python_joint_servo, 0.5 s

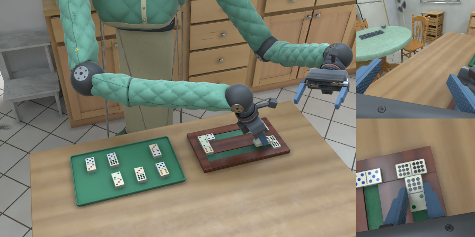R joints 55 -12 -80 75 -117 69 -32, 591 499 912, -11 48 -87, 93 36 8, 27. L joints -11 34 39 114 -90 61 -61, 622 628 1101, 86 -44 -24, -50 -82 -29, 110. Torso joints 810. Camera 1547 276 1809, -76 -5 -65, -7 100 1
right.servo_j([0.966, -0.207, -1.391, 1.306, -2.038, 1.198, -0.565])
right.gripper.move(0.027)
left.servo_j([-0.193, 0.596, 0.675, 1.993, -1.577, 1.059, -1.056])
left.gripper.move(0.110)
torso.move(0.810)

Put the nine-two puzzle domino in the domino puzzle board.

right.servo_j([0.960, -0.208, -1.401, 1.292, -2.042, 1.183, -0.584])
right.gripper.move(0.019)
left.servo_j([-0.193, 0.596, 0.675, 1.991, -1.576, 1.059, -1.058])
